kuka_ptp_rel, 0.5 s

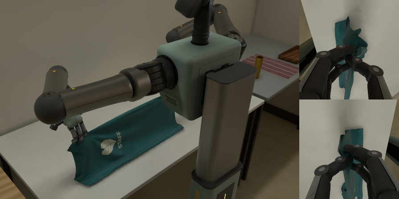R joints 106 44 -116 131 -72 1 -9, 379 -197 216, -5 -1 -100, -100 -7 5, 0, tips 0 -3 142, 23 -2 142, 0 14 148, -23 3 144. L joints 66 89 -72 125 -83 6 -51, 338 403 218, -6 -16 -98, 100 6 -7, 0, tips 0 2 141, 23 2 142, 0 -14 148, -23 -2 144. Torso joints 843. Base. Camera -692 890 1064, 65 -56 -51, -64 -76 2

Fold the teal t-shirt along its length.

R: PTP_REL {A1 5.75, A2 1.16, A3 -1.80, A4 7.42, A5 0.78, A6 4.69, A7 5.43}
R: GRIP(0.0)
L: PTP_REL {A1 0.77, A2 7.58, A3 0.98, A4 6.40, A5 0.49, A6 5.65, A7 0.17}
L: SET_middle({middle_x 0.0, middle_y 1.0, middle_z 0.1})
SET_torso({t1 0.8})
